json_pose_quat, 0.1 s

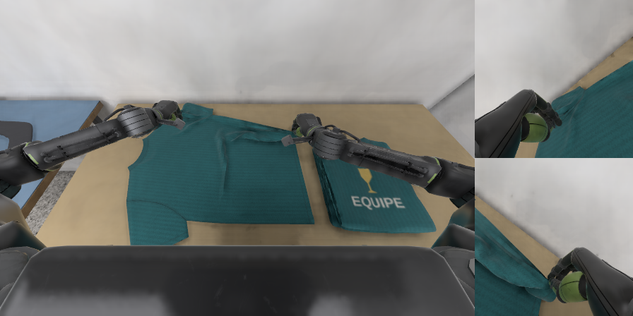R 513 -226 79, 38 -1 -92, 92 0 38, 0, tips 15 50 120, 19 59 126, 3 57 126, -12 51 122, -28 53 109. L 548 230 100, 32 -3 -95, -94 10 -32, 0, tips 13 -58 117, 21 -50 124, 3 -60 128, -13 -52 122, -27 -52 109. Base. Head 0 57. Camera 92 0 548, 54 0 -84, 0 -100 0
{"right": {"position": [0.513, -0.226, 0.079], "rotation": [0.141, 0.696, 0.692, 0.133], "gripper": 0.000, "thumb": [0.015, 0.050, 0.120], "index": [0.019, 0.059, 0.126], "middle": [0.003, 0.057, 0.126], "ring": [-0.012, 0.051, 0.122], "little": [-0.028, 0.053, 0.109]}, "left": {"position": [0.548, 0.230, 0.100], "rotation": [0.110, -0.660, 0.734, -0.121], "gripper": 0.000, "thumb": [0.013, -0.058, 0.117], "index": [0.021, -0.050, 0.124], "middle": [0.003, -0.060, 0.128], "ring": [-0.013, -0.052, 0.122], "little": [-0.027, -0.052, 0.109]}, "base": [0.000, 0.000, 0.000], "head": [0.000, 1.001]}

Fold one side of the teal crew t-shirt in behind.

{"right": {"position": [0.510, -0.226, 0.078], "rotation": [0.142, 0.696, 0.691, 0.135], "thumb": [0.021, 0.076, 0.104], "index": [0.019, 0.036, 0.115], "middle": [0.005, 0.045, 0.120]}, "left": {"position": [0.544, 0.231, 0.099], "rotation": [0.115, -0.663, 0.729, -0.123], "thumb": [0.015, -0.044, 0.123], "index": [0.021, -0.051, 0.125], "middle": [0.004, -0.053, 0.124]}, "head": [-0.001, 1.001]}
